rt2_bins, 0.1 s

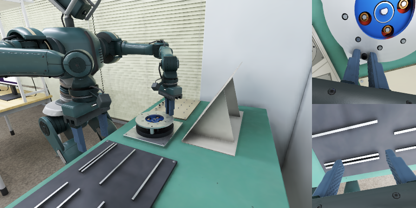R 432 -302 114, -1 1 -100, 1 -100 -1, 71. L 510 53 69, -1 0 -100, -86 51 0, 15. Base. Camera 780 -574 363, -44 82 -35, 89 46 -3

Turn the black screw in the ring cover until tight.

0 128 128 128 128 128 128 91 128 128 128 128 128 171 221 128 128 128
